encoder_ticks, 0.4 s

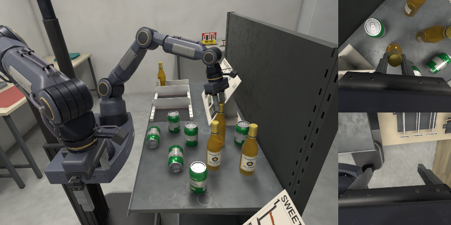R joints 27 -13 -13 102 -19 78 -38, 232 -469 274, 0 0 -100, 0 -100 0, 110. L joints -24 49 -2 60 -12 65 -20, 608 0 209, 17 -18 -97, -72 -70 1, 29. Torso joints 575. Base. Camera 444 -797 652, -7 86 -50, 100 4 -7
2354,1895,1899,3214,1836,2936,1615,110,1780,2608,2029,2733,1910,2791,1816,29,575,0,0,2048

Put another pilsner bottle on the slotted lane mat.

2354,1893,1899,3215,1836,2936,1615,110,1761,2486,1967,2825,1902,2792,1965,0,575,0,0,2048
